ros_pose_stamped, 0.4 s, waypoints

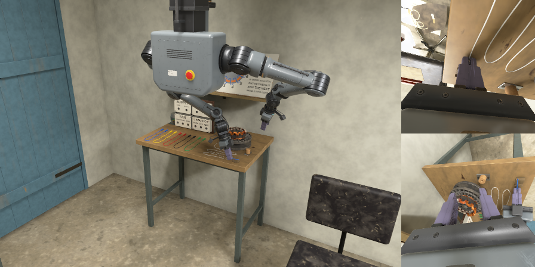R 437 -246 226, 39 27 -88, -92 5 -39, 44. L 325 -76 17, 3 -31 -95, 99 12 -1, 3. Base. Camera -1244 -782 869, 80 47 -37, 50 -86 0
right_pose: {position: {x: 0.4367, y: -0.2457, z: 0.2260}, orientation: {x: -0.686, y: 0.685, z: -0.042, w: 0.240}}
right_gripper: {position: 0.0439}
left_pose: {position: {x: 0.3252, y: -0.0760, z: 0.0173}, orientation: {x: 0.653, y: 0.741, z: -0.108, w: 0.117}}
left_gripper: {position: 0.0027}
base: {forward: 0.0000, left: 0.0000, turn_left: 0.000}

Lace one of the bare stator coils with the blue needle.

right_pose: {position: {x: 0.4367, y: -0.2458, z: 0.2264}, orientation: {x: -0.687, y: 0.685, z: -0.046, w: 0.237}}
left_pose: {position: {x: 0.3238, y: -0.0537, z: 0.0573}, orientation: {x: 0.656, y: 0.739, z: -0.105, w: 0.115}}
left_gripper: {position: 0.0003}
base: {forward: -0.0003, left: 0.0000, turn_left: 0.000}
